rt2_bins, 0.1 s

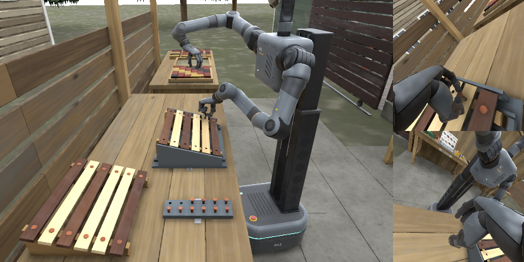R 418 -420 291, 0 1 -100, -77 64 1, 43, tips 17 17 124, 26 77 125, 6 76 125, -15 77 121. L 418 -90 87, 20 -5 -98, -67 72 -17, 1, tips 17 -32 107, 25 -55 109, 6 -44 67, -13 -41 60. Base. Camera 692 1239 702, -15 -87 -47, -99 17 -1

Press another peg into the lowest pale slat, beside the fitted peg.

0 128 128 128 128 128 128 142 128 128 128 128 128 128 128 128 128 128 128 128 129 128 124 129 126 128 255 128 128 128 128 128 128 128 128 128 128 128 128 128 128 128
